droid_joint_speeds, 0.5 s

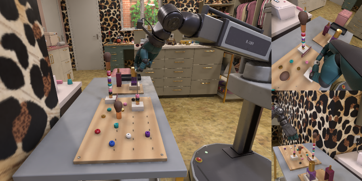R joints -8 105 70 -30 -87 100, 673 -1 161, 38 17 -91, 6 -98 -16, 0, tips 18 33 104, 18 61 105, 7 33 77, -8 30 71, -17 31 62. Torso joints 525. Base. Camera 808 599 316, -20 -91 -35, -98 22 -2

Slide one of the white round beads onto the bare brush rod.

[0.00, -0.24, -0.025, -0.01, 0.21, 0.12, 1.00, 0.000, 0.000, 0.000, 0.000, 0.000, 0.000, 0.000, 0.000, 0.000, 0.000, 0.000, 0.000, 0.000, 0.000, 0.000, 0.000, 0.000, 0.000, 0.000]
